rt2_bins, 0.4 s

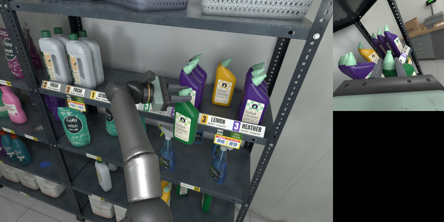R 457 -162 917, 56 -82 -13, -78 -47 -42, 30. Base. Camera -145 -289 1240, 80 26 -54, 33 -94 3

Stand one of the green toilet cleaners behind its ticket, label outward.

0 134 165 182 127 130 138 255 128 128 128
